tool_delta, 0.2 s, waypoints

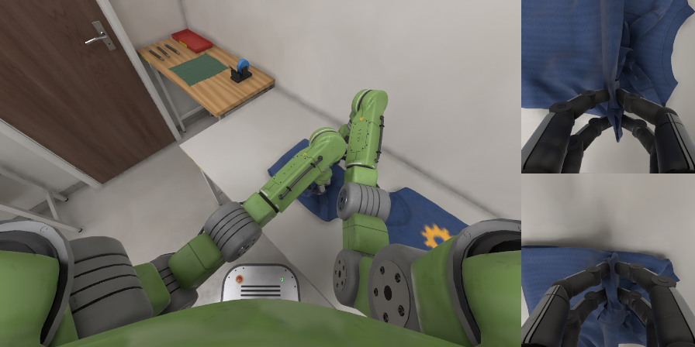R 336 608 480, 5 100 6, 72 1 -70, 1, tips 18 -3 146, 18 14 146, -18 14 145, -18 -3 145. L 193 609 334, 10 99 10, 72 0 -70, 1, tips 19 13 146, 18 -4 144, -18 3 144, -18 21 144. Base. Head 0 58. Camera 722, 0 85 53, 100 0 0

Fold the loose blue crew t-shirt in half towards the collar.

R498510507504498500499t500530479i500457471m500459473r500539468 L498510507501501500499t500470481i500537472m500536469r500461479 B500500500 E500500
